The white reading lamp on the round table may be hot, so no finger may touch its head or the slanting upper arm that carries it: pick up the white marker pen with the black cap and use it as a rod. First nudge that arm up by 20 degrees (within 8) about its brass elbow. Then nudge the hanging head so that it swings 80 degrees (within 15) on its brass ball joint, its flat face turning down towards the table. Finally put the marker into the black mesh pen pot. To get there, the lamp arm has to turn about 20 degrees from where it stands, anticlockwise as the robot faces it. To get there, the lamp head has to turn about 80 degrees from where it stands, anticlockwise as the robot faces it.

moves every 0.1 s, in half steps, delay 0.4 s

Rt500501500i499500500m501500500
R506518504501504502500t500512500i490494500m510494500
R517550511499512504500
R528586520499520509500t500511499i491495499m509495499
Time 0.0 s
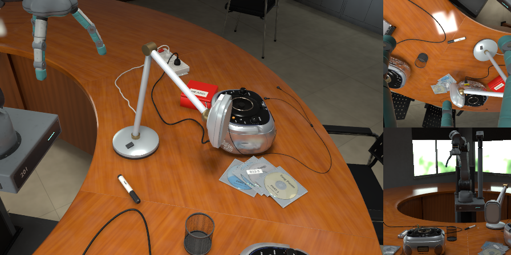C539 R436586408500600500516500599142t500418647i571541647m429541647e367546439

R538614525498526511500t500507499i491495499m509495499
R543630528496530512500t500506500i490495500m510495500
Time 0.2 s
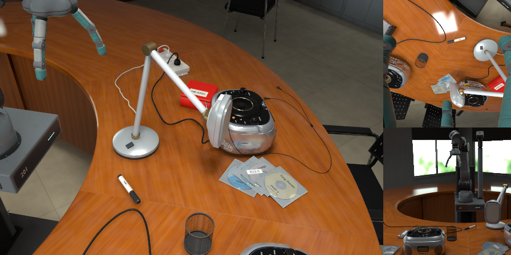C539 R436586408500600500516500599142t500419647i570541647m430541647e367546439

R544640529495530510500t500505500i490494500m510494500
R544642529496530508500t500506500i489494500m511494500
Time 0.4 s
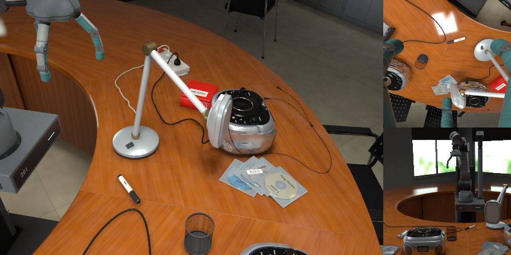C539 R437590409499600500519500598126t500429647i561535647m439535647e367546439

R542642530496528506500t500507500i491494500m509494500
R541642528495528504500t500508500i496497500m504497500
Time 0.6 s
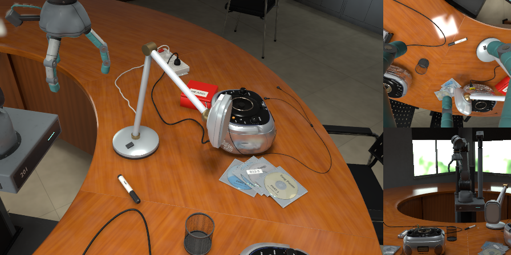C539 R440600411495600500526502597116t500433646i557533646m443533646e369546438

R541644528494528502500t500508500i497498500m503498500
R543642528496528499500t500508500
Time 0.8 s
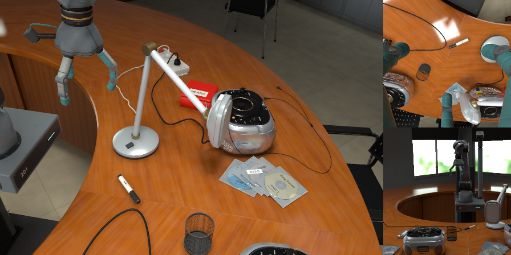C539 R443611413492600499534504594105t500436647i551530647m449530647e373547438

R543642528496528499500i486492498m514492498
R546640529495528498500t500502500i499500500m501500500
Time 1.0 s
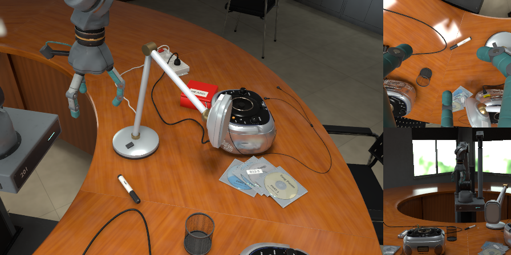C539 R447622416490599498541506591093t500441646i545526647m455526647e377548438

R546642531495530498500t500507499i492496499m508496499
R545640533494530496500t500501500i506504501m494504501
